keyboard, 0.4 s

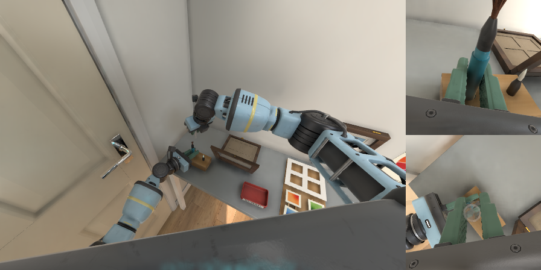R -36 427 454, -24 90 35, 82 0 57, 17. L -41 564 444, 68 18 71, 72 -2 -69, 16. Base. Head -8 45. Camera 630, 0 71 71, 100 0 0

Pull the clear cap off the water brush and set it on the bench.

R> d62 f14 w63 e6 x17 L> x7
